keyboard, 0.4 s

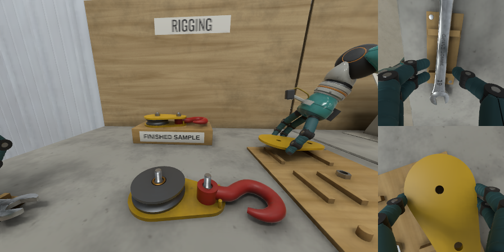R 284 135 354, -44 88 16, 35 1 93, 99, tips 0 -60 146, 12 57 147, -12 56 147. L -340 129 157, 0 100 0, 6 0 100, 34, tips 0 26 145, 12 -25 147, -12 -25 146. Base. Head 4 14. Camera 174, 0 24 97, 100 0 0

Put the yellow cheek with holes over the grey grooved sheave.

R> a41 r35 s19 e1 l1 x15
